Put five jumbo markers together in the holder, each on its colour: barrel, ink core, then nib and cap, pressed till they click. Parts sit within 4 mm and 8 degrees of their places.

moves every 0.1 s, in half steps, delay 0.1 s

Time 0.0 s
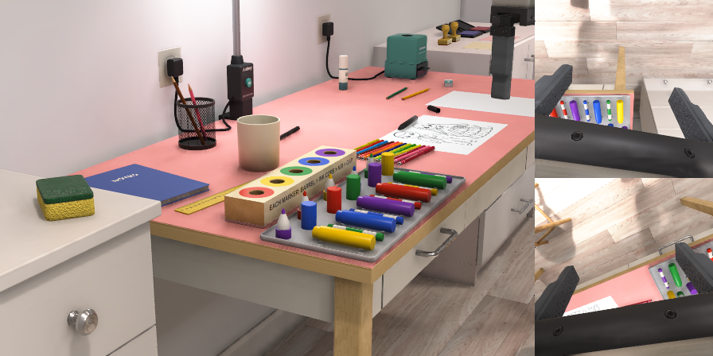C518 R627549585500600500431500428110e698507587 L577552498500600500431500427110e603508431

hold
B503500503
B511500512
B523500524
R496502500 L498502500 B535501536
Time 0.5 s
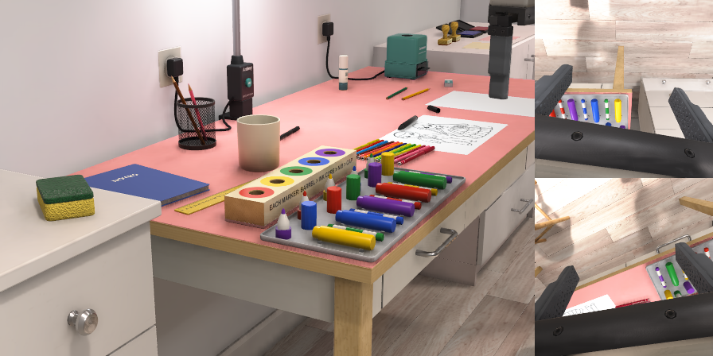C518 R623549585500600500433500426110e696507588 L575551497500600500433500426110e602508431

B545502546
B553503554
L498500498 B559503561
B564504566
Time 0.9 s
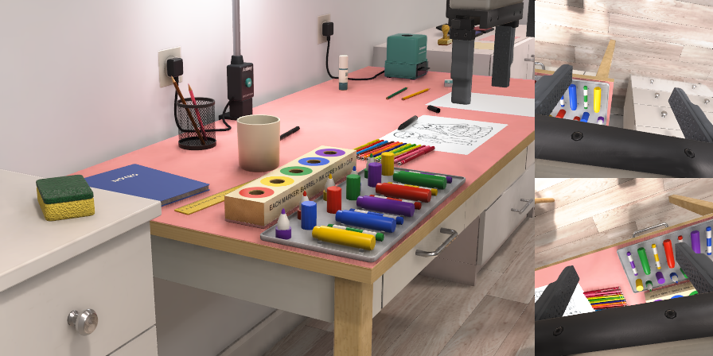C518 R595549586500600500444500417110e669507598 L560552491500600500444500417110e597508430

R498500498 B567504570
R498500498 B567505570
B565504568
B562504564
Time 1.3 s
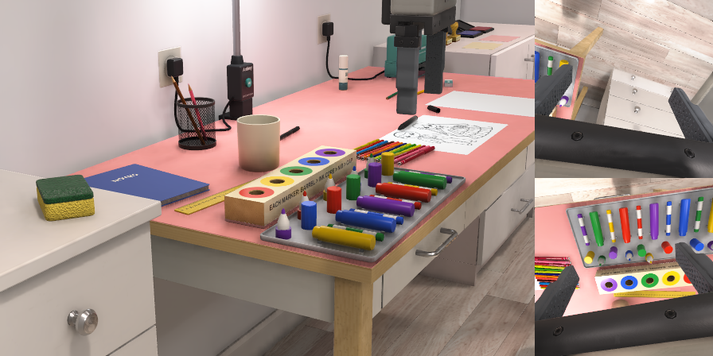C518 R555549580500600500462500407110e626508607 L540552480500600500462500407110e590508428

B556503559
B548503551
B539502541
B529501530
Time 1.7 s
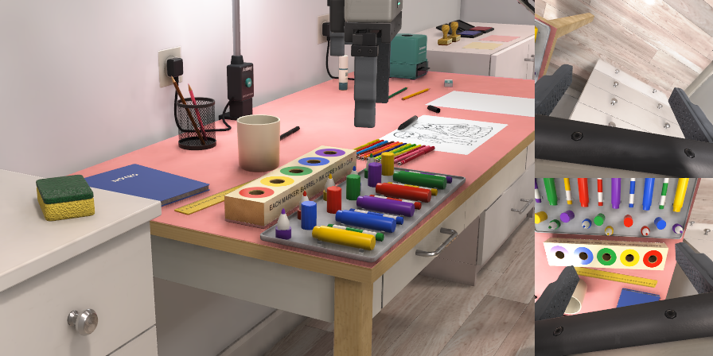C518 R525549568500600500478500402110e588508607 L526552468500600500478500402110e583508424

R502500502 L500500502 B518500519
hold
R502498504
R502498502
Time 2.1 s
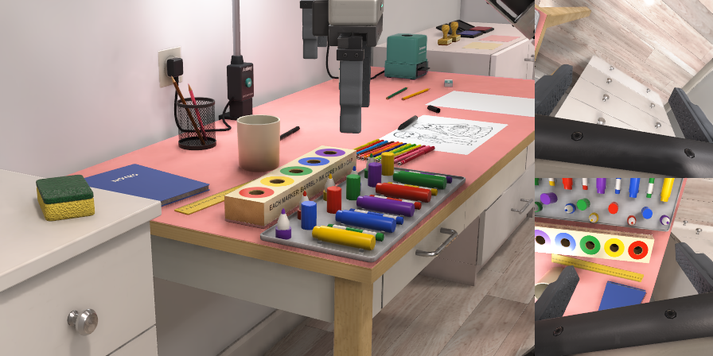C518 R516549565500600500483500402110e574508606 L523552464500600500483500402110e581508423

hold
hold
hold
R508524494498504492492
R513550487495508484478
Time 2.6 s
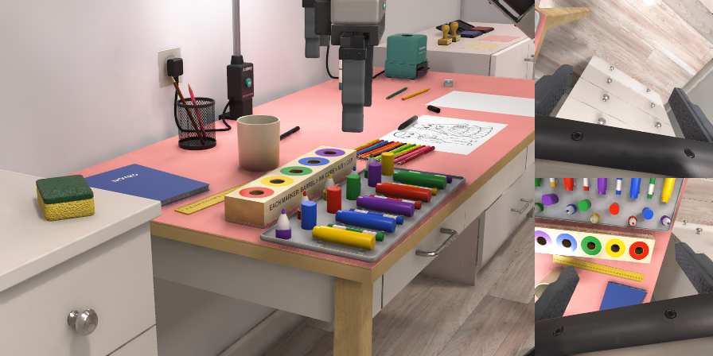C518 R517549565500600500482500402110e575508606 L523552464500600500483500402110e581508423

R519574481491514476500
R525586477488516473486
R529594474488516471500e474542509
R529596474490516470485e474544505
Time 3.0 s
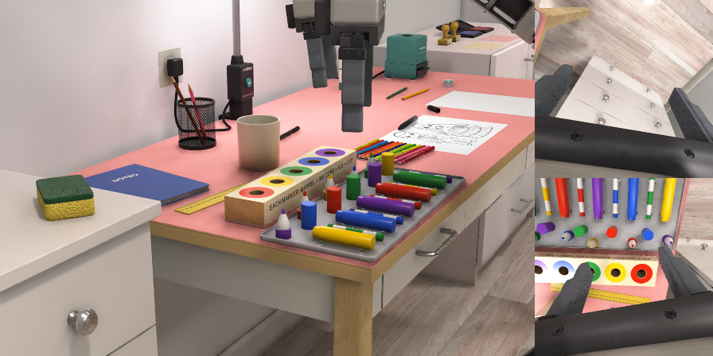C518 R521563561515599494474498404074e570514608 L523552464500600500483500402110e581508423

R527594474490518470500e472550506
R527594473488518469486e472556506
R527592473488518471500
R525590475488516471492
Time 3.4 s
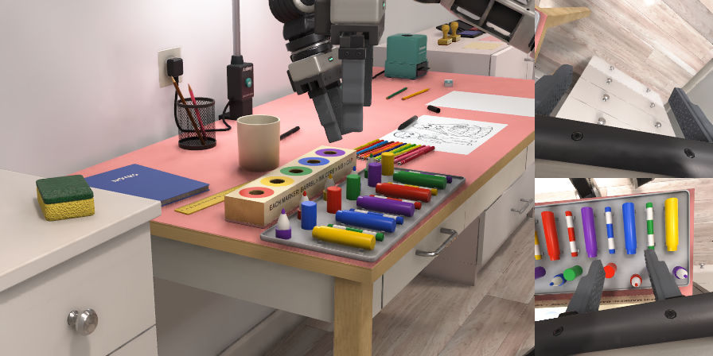C518 R527584556535592483461498408045e564525609 L523552464500600500483500402110e581508423

R521576479491514474500
R515558483493512482500
R509530489495506490500
hold
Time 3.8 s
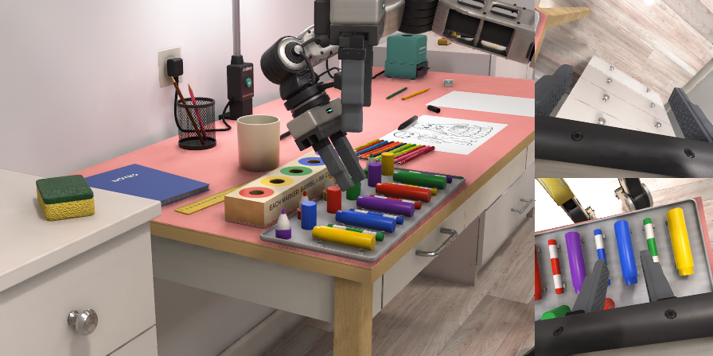C518 R531600551549583473451500413037e559537609 L523552464500600500483500402110e581508423

hold
hold
hold
R500530502
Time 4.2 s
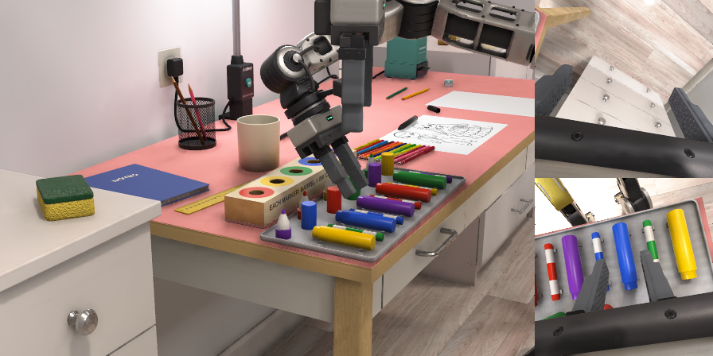C518 R532601550550582472451500413037e559538609 L523552464500600500483500402110e581508423

R502558502e494522496
R502560502
R500540500
R500520500
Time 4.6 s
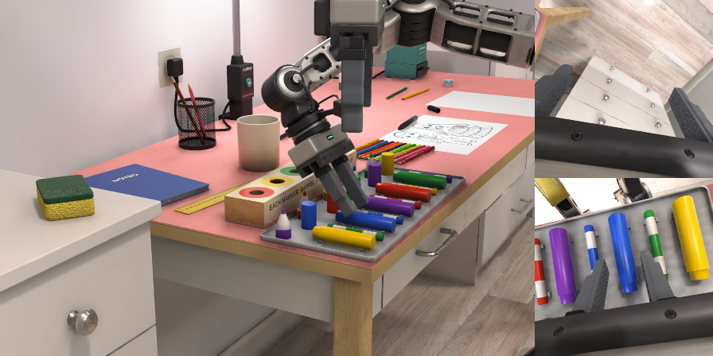C518 R532610551550582472451500413037e558542609 L523552464500600500483500402110e581508423

hold
hold
R500500500500500502479
hold
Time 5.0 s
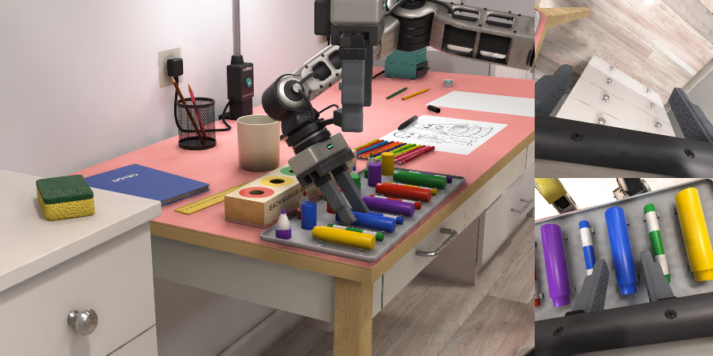C518 R532612551550582472451500413037e558543608 L523552464500600500483500402110e581508423

hold
hold
hold
R500500500500500500493
R500500500500500500504
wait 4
R498486500504500508500
R496470502511500515500
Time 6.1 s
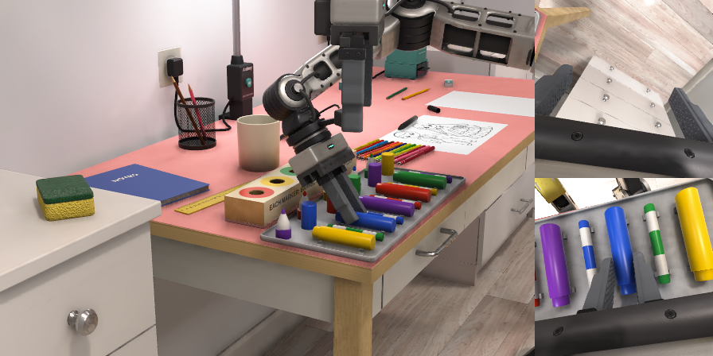C518 R532612551549582472451500413022e558543609 L523552464500600500483500402110e581508423

R492454506515500525500
R493448512518500529500
R491450521518500533500
R492458529518500533500
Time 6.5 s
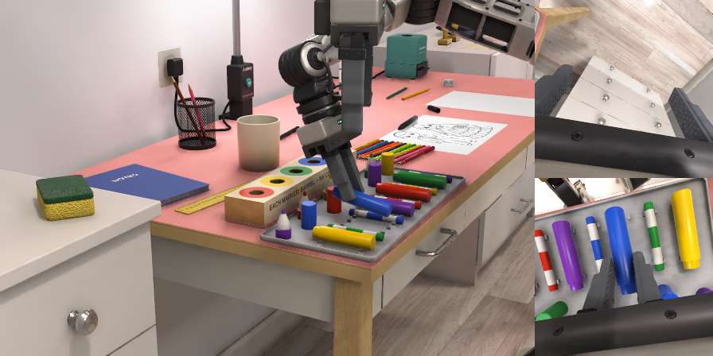C518 R531603553532593482451500413022e561532610 L523552464500600500483500402110e581508423

R490468541518500533500e537438514
R491474549520500531500
R491480555520500531500
R491482559520500533500
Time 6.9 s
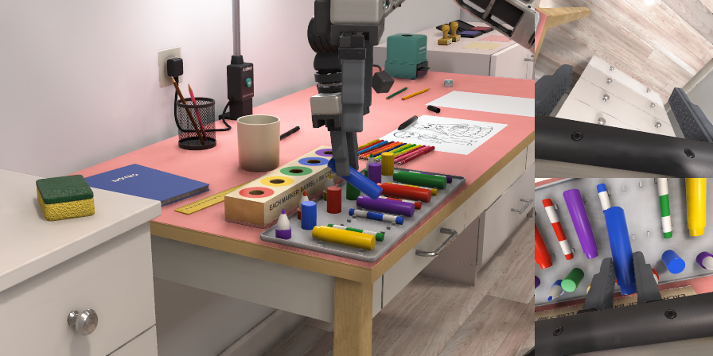C518 R529597560512599493451500413022e569519614 L523552464500600500483500402110e581508423

R491482563518500533500
R489482561518500533500e540480534
R489482561520500533500e536490536
R489480561520500533500e534500540
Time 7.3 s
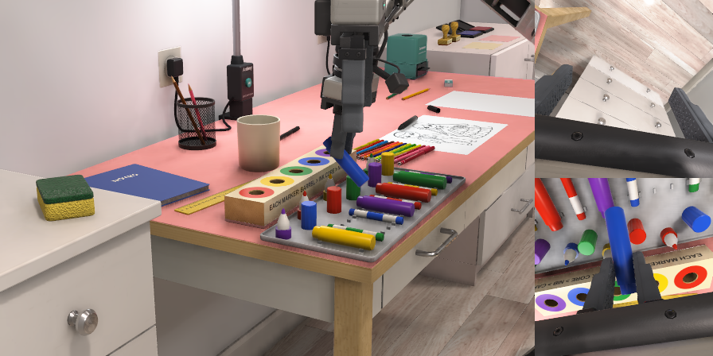C518 R526593574484598508451500413022e578512620 L523552464500600500483500402110e581508423

R491480561520500533500e530510544
R491480561520500533500e530512542
R491480561520500531500e528518543
R491478561520500533500e530520542
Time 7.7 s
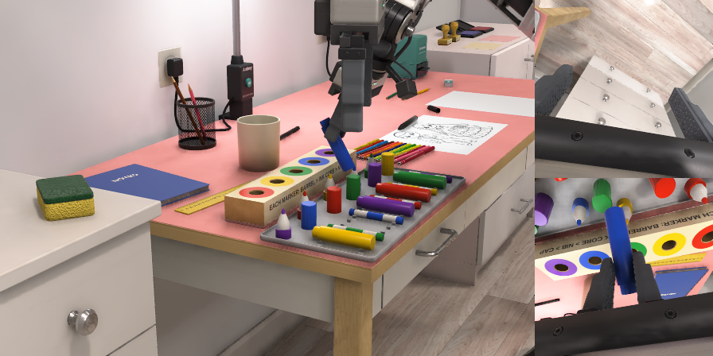C518 R525589586463591520451500413022e585513629 L523552464500600500483500402110e581508423

R489478561518502533500e528526543
R489480559518502533500e526530541
R485492557520500533500e518542537
R479502551520500533500e506554536
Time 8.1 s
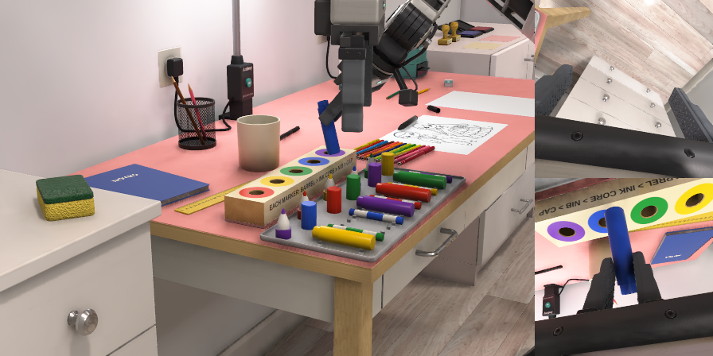C518 R523584599443576532451499413022e591519638 L523552464500600500483500402110e581508423

R476516539518500527500e493556526
R475524525513500521500
R483518511507500512500
hold
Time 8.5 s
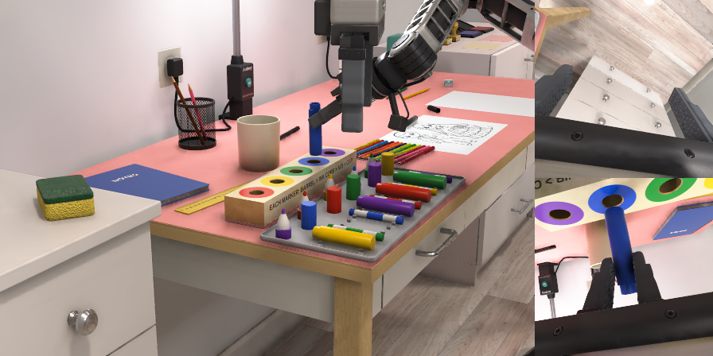C518 R517588607429558540451500413022e591529643 L523552464500600500483500402110e581508423

R500500500
hold
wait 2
R502500500500500502500
hold
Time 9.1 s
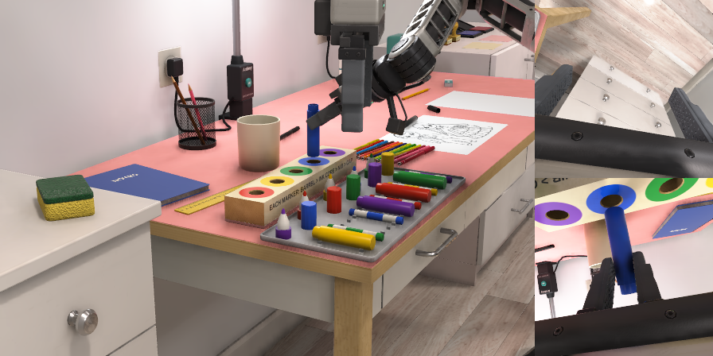C518 R517588607429557540451500413022e590530643 L523552464500600500483500402110e581508423

hold
hold
R500518500
R500536500500500498500
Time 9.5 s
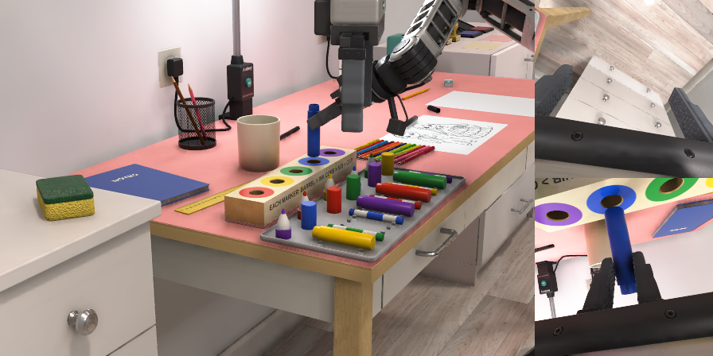C518 R517588607428557540451500413022e590530643 L523552464500600500483500402110e581508423

R500552502
R500554500
R502540500
R500518500500500500515
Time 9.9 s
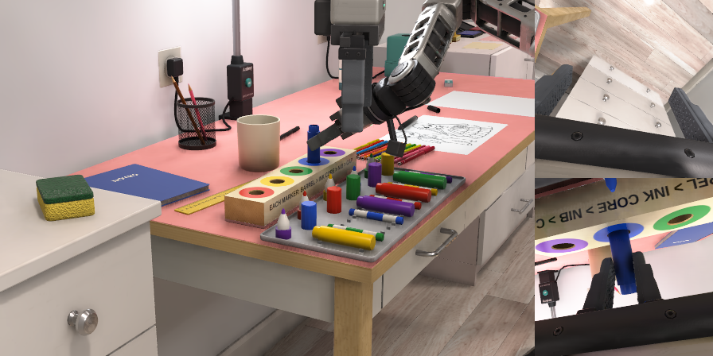C518 R517599608429557540451500413022e587534643 L523552464500600500483500402110e581508423

R500504500
hold
hold
hold
hold
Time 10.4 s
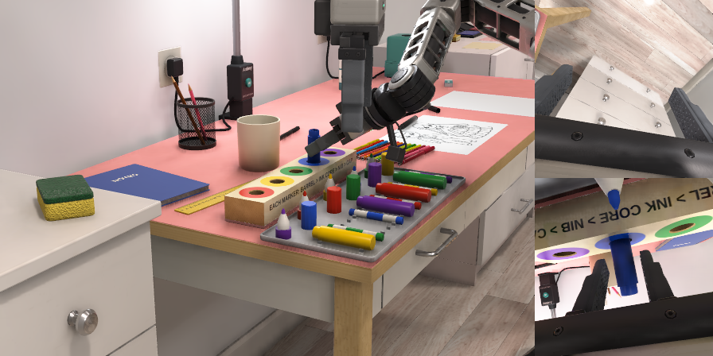C518 R517600608429557540451500413037e586536643 L523552464500600500483500402110e581508423

R508502496496500492500
R515504489491500484500
R521504485487500477500
R525506483484500471500
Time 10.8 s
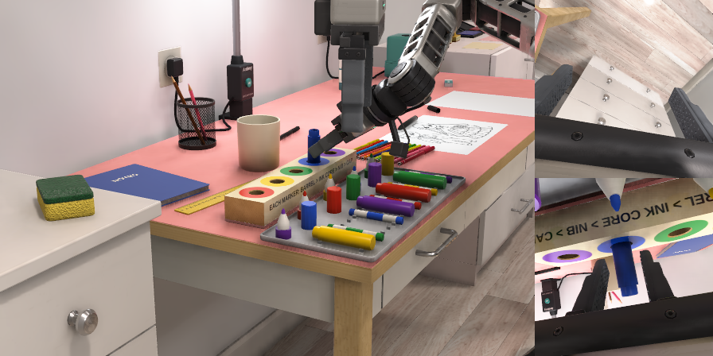C518 R519600607432562539451500413037e587535643 L523552464500600500483500402110e581508423

R529506482482500467500
R531506480480500467500
R529504480480500467500
R531504480482500467500e506488500
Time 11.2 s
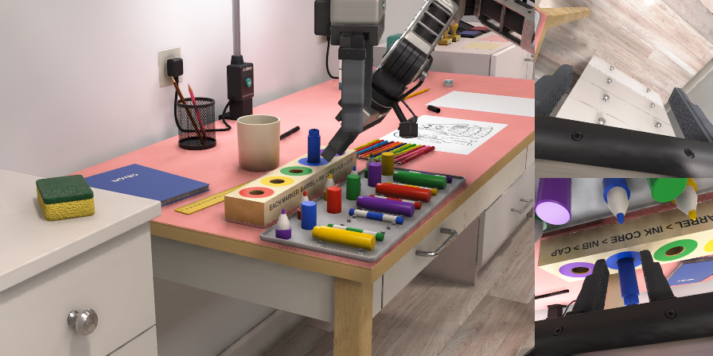C518 R525601603448580530451500413037e590533644 L523552464500600500483500402110e581508423

R531504478482500469500e504488498
R531504478482500469500
R531504480480500467500
R531502480480500467500
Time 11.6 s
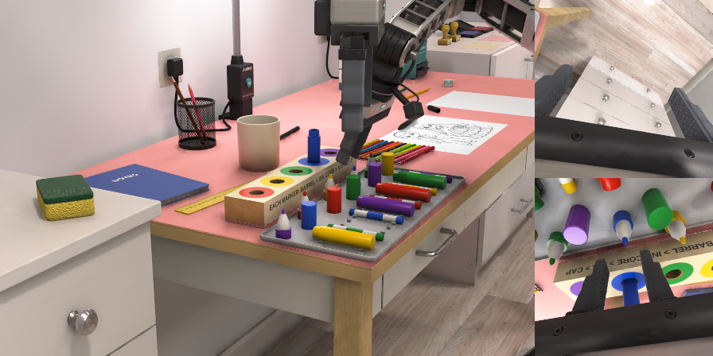C518 R532602598472594516451500413037e591531644 L523552464500600500483500402110e581508423

R533502480482500467500
R533502478482500467500
R531502478482500467500
R531500478482500469500
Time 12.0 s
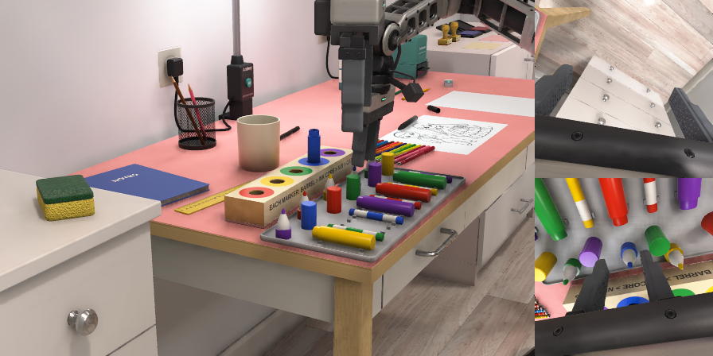C518 R539602593495600503451500413037e590532644 L523552464500600500483500402110e581508423

R531498480482500469500
R531498480480500467500
R531498478480500467500
R531498478482500469500e488508495
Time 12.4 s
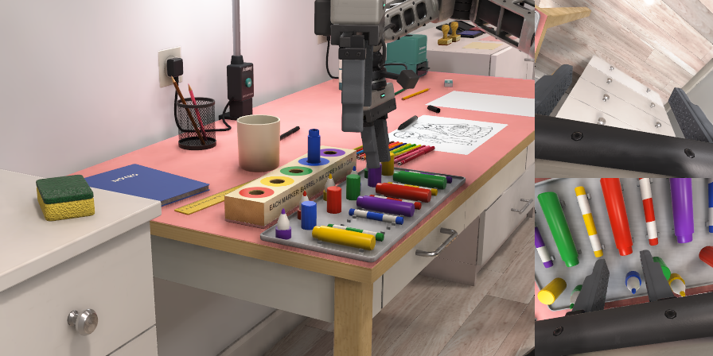C518 R546602589519598489451500413037e587535643 L523552464500600500483500402110e581508423

R527496482485500475500
R519498489489500481500
R512500493493500488500
hold
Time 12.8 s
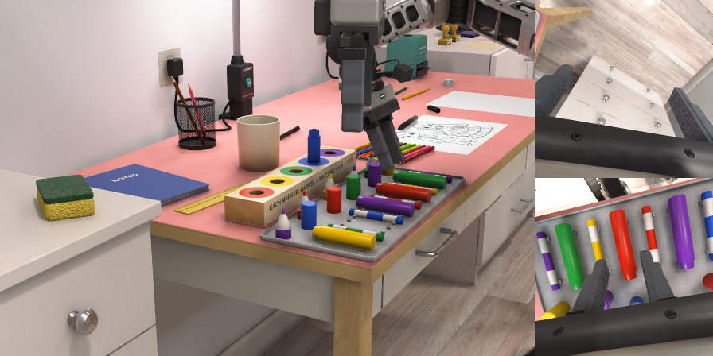C518 R550602586534592480451500413037e585537643 L523552464500600500483500402110e581508423

R500500500
hold
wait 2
R502532500493500486500
R504560500489502477500
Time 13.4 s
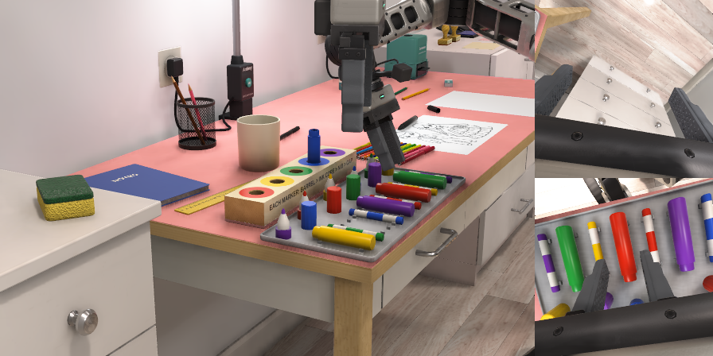C518 R551602586537591479451499413037e585537643 L523552464500600500483500402110e581508423

R504558500489502477500
R504536498491500484500
R502518498
R500506500498500498500
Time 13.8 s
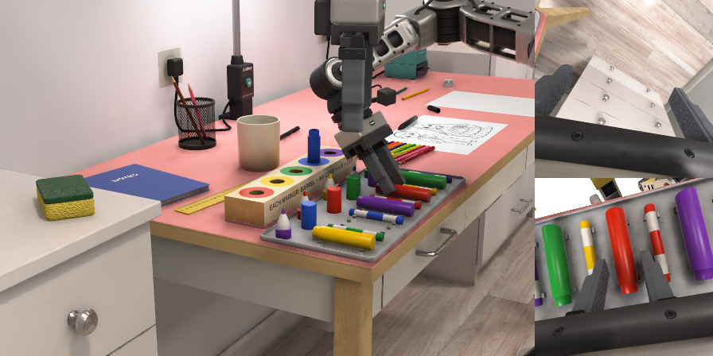C518 R552612585550582472450500413037e580545641 L523552464500600500483500402110e581508423

R500500500
R500500500500500500480
hold
hold
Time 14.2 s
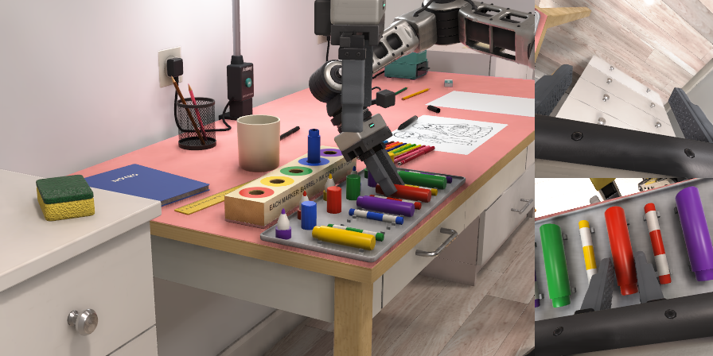C518 R552613585550582472451500413022e580546641 L523552464500600500483500402110e581508423

hold
hold
R500500500500500500493
R500500500500500500504
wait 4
R500480500504500508500
R498458500509500518500e518462507
R494440500515500525500
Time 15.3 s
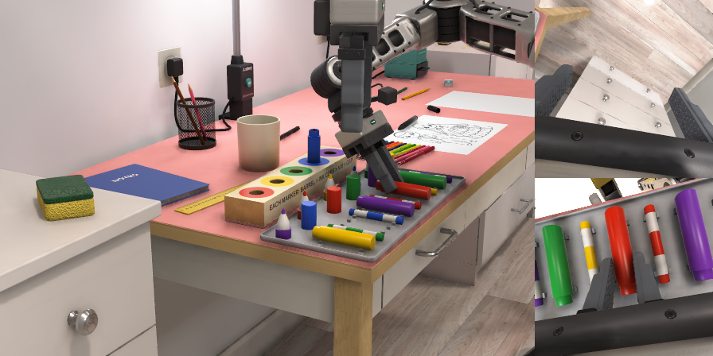C518 R552612585548583473451500413022e581545641 L523552464500600500483500402110e581508423

R490434499518500529500
R480438493518500533500
R471450488518500533500
R459464482520500531500
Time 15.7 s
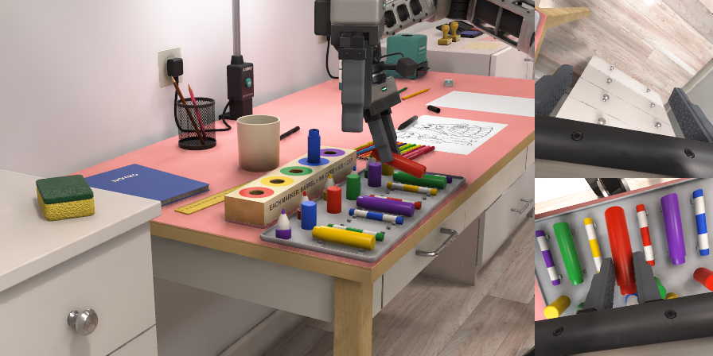C518 R548597584526595485450500413022e586535642 L523552464500600500483500402110e581508423

R451472479520500531500e484460469
R445480475518500533500e480462465
R441486475518500533500e476468461
R438488473518500533500
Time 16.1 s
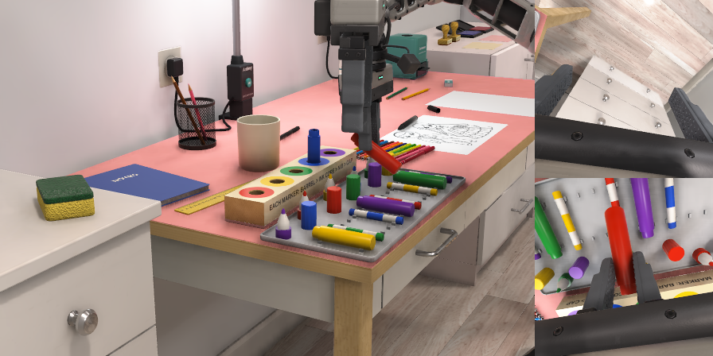C518 R538592580503600498450500413022e583527636 L523552464500600500483500402110e581508423

R436488471520500533500
R438486471520500535500
R438486473518498533500
R438486473518498533500
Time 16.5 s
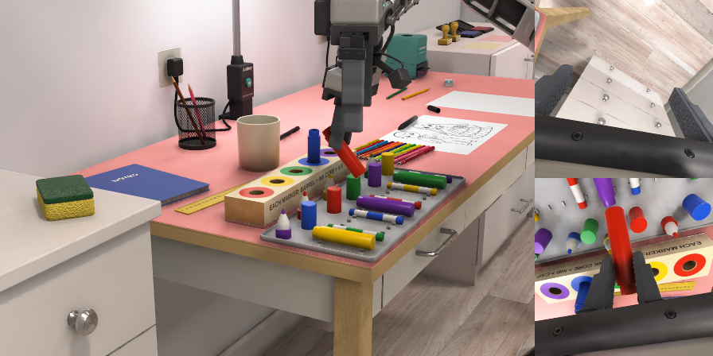C518 R526589574482598511450501413022e577521626 L523552464500600500483500402110e581508423

R436484471518500533500
R438484471518500533500
R438484473518500533500e479480437
R440484473520500535500e480484435
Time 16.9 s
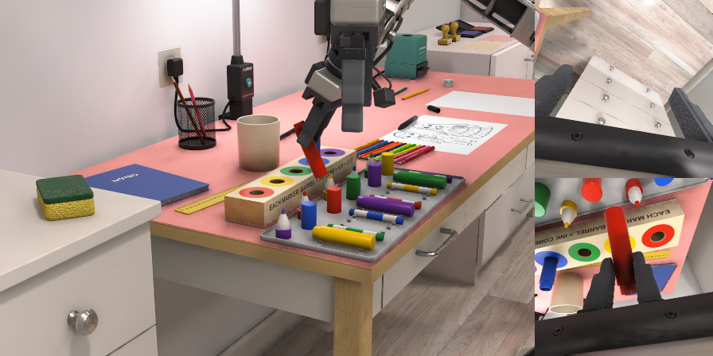C518 R513586568459588523451500413022e571517615 L523552464500600500483500402110e581508423

R440484473520500535500e478492435
R441494479518500533500
R443506489518500531500
R454520499516498527500
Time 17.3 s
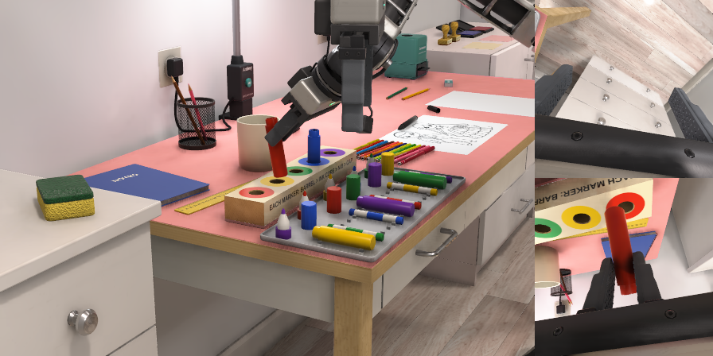C518 R498584563437569536450500413022e567515601 L523552464500600500483500402110e581508423

R466526506511498521500
R482520507507500512500
hold
hold
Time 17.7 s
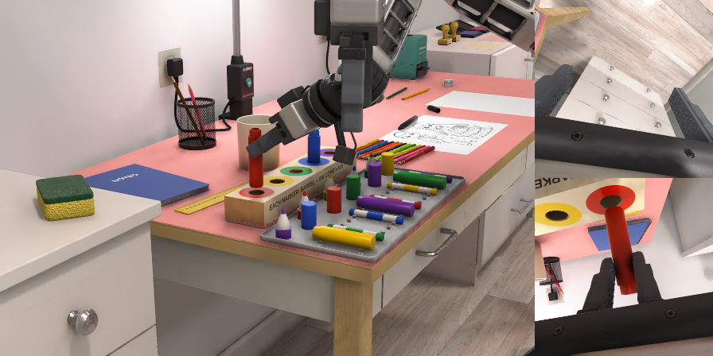C518 R492588564429558540451500413022e563519595 L523552464500600500483500402110e581508423

R500500502500500500500
hold
R500502500
R502516500
R502534502
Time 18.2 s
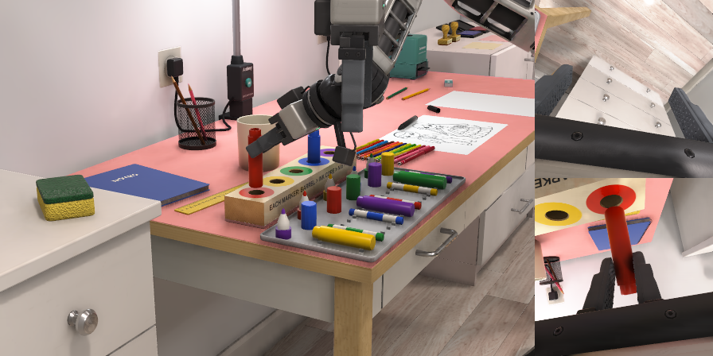C518 R492588564429557540451500413022e563519595 L523552464500600500483500402110e581508423

R502550502
R502554500
R500540500
R500518500500500500515
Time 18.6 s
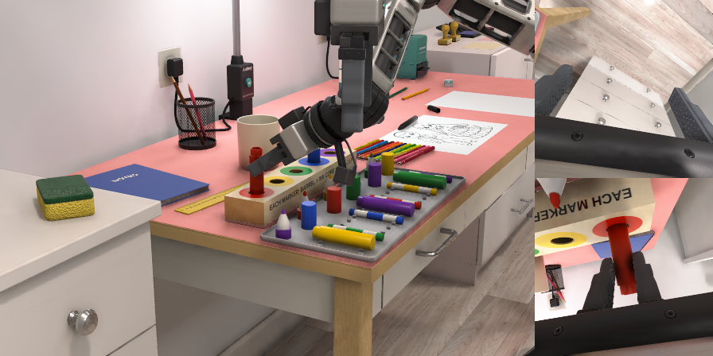C518 R492597564429557540451500413022e560524594 L523552464500600500483500402110e581508423

hold
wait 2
R500500500
hold
hold
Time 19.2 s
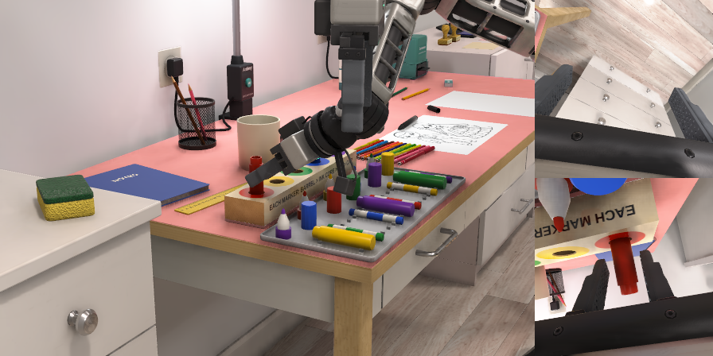C518 R493600564429557540451500413037e559526593 L523552464500600500483500402110e581508423

hold
R506496496496500492500
R514492491491500484500
R519488489487500477500
R523490487482500471500
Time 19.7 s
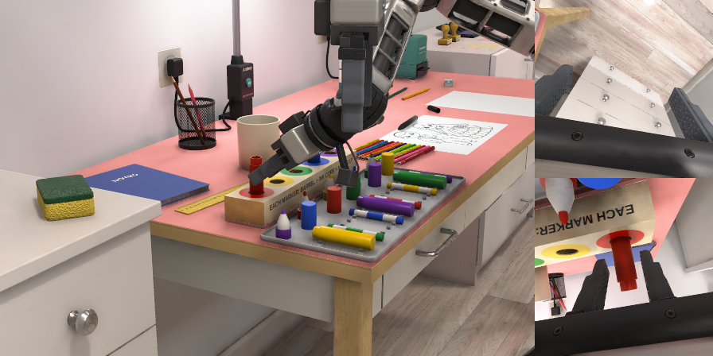C518 R494599563432562538451500413037e560525595 L523552464500600500483500402110e581508423

R525494481480500467500
R527498476482500467500
R527502474482500467500
R525506473482500469500
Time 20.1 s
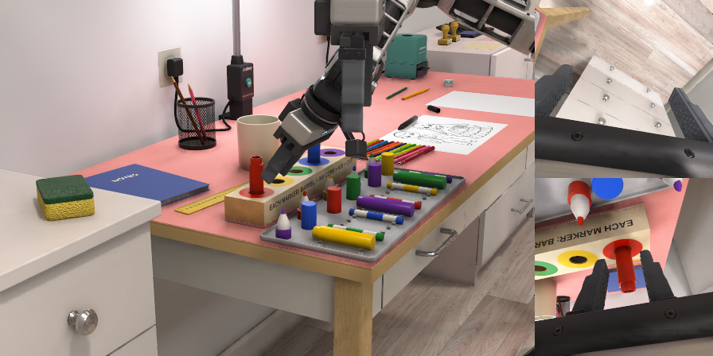C518 R499597559448580529451500413037e562524600 L523552464500600500483500402110e581508423

R524508471480500469500
R526508469482500467500
R526508469482500467500
R526508469482500469500
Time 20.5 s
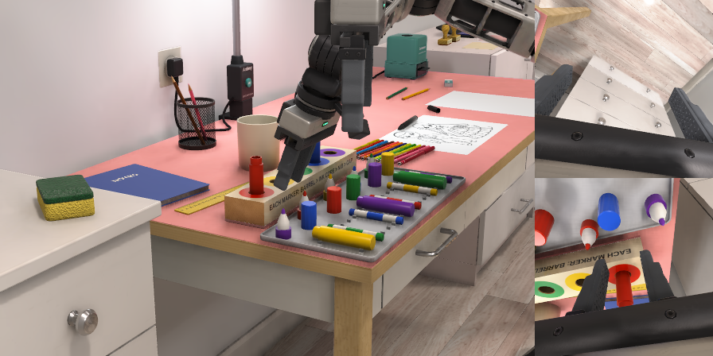C518 R505599552472595516451500413037e560527601 L523552464500600500483500402110e581508423

R526508469480500469500
R526508471482500467500
R526506471482500467500
R526506469482500469500
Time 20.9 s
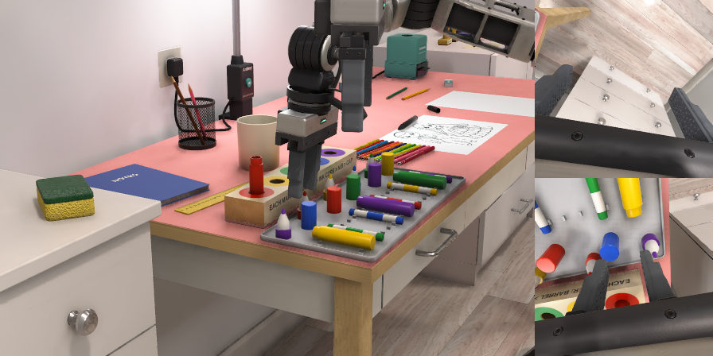C518 R511600546495600503451500413037e558533601 L523552464500600500483500402110e581508423

R526504469482500469500
R526504469482500467500
R526504469480500467500e491526482
R526504471482500469500e491526480
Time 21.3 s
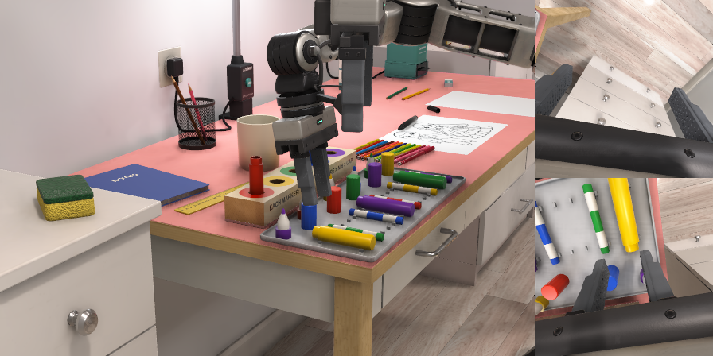C518 R517601539519598489451500413037e555540598 L523552464500600500483500402110e581508423

R523502475487500475500
R517500479489500481500
R507500490493500488500
hold
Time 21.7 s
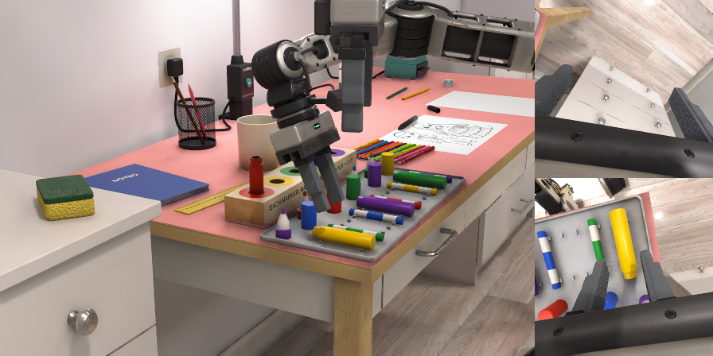C518 R521601534536591480451500413037e554545594 L523552464500600500483500402110e581508423

hold
hold
R504532498493500488500
R506560496487500477500
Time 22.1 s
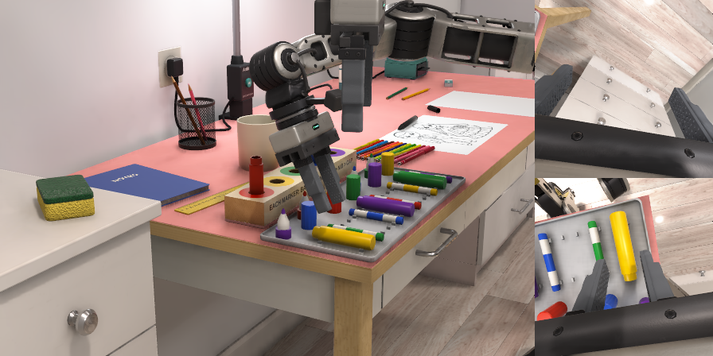C518 R521602534537591479451500413037e554546594 L523552464500600500483500402110e581508423

R506560498487500477500
R504536498491502486500
R504518498496500492500
hold
